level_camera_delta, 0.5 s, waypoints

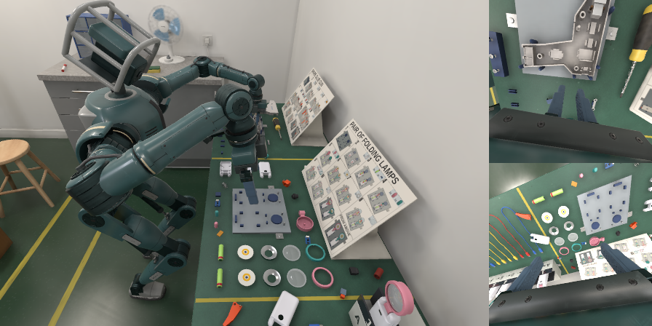R 40 408 461, 25 97 -1, 6 0 100, 110. L 71 614 1135, 0 100 1, 100 0 -8, 22. Base. Camera 695, 2 61 79, 100 -4 0

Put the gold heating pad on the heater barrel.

R500500500 L467497298500516500500
